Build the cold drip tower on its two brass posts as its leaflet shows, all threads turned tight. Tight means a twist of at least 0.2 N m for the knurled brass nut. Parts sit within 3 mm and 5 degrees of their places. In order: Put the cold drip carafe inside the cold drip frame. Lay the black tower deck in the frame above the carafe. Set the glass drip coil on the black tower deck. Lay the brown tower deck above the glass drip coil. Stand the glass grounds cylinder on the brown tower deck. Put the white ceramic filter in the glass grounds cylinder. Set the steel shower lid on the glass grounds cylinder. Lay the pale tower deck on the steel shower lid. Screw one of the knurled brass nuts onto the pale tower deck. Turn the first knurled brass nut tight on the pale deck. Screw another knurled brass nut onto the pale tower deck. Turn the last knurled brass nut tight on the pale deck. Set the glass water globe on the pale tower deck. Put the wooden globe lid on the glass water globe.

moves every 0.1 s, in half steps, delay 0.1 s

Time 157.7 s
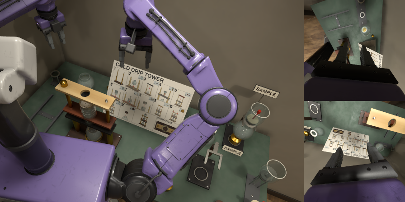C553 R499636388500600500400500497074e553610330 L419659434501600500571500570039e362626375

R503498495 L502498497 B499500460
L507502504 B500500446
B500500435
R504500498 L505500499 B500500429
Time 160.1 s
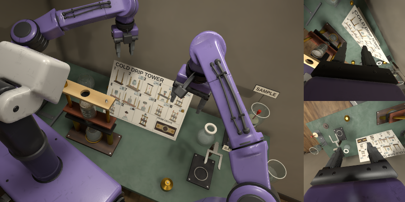C553 R540636350500600500410500544074e560610274 L487661430501600498594500535045e411627404

L425574560482456492500
L417582567481450489500e424554515
L417586570480448486500e421558509
L423590568482452487500e428560504
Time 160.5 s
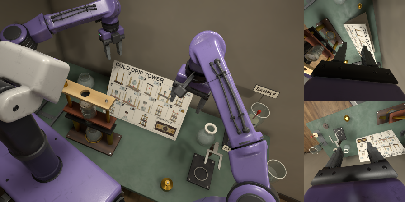C553 R540636350500600500410500544074e560610274 L474675441509599488580500560045e399635406

L432594564487456487500
L450606557492466490500
L466618550496476495500
L485628542498488499500
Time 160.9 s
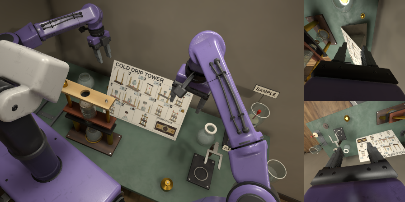C553 R540636350500600500410500544074e560610273 L462693452520596483562500578045e388645407

L499634534e518554508
L508640530502498501500
L511642525
L508634521
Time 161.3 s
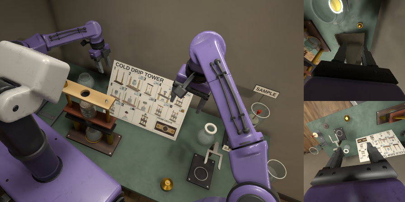C553 R540636350500600500410500544074e560610273 L461717458521596483559501581045e390654408

L509620517
L506592513
L507566509
L504536505
